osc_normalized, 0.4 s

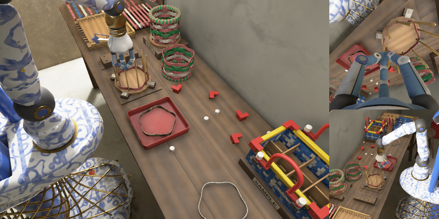R 388 109 166, -1 0 -100, 92 40 -1, 0, tips 0 -7 146, 4 2 146, -5 2 146. Base. Camera 195 -593 757, 29 56 -77, 88 -48 -1

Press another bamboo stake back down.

[0.002, -0.007, -0.059, 0.000, 0.000, 0.000, 1.00, 0.000, 0.012, -0.005, -0.015, -0.006, -0.010, 0.013, -0.009, -0.009, 0.000, 0.000, 0.000]
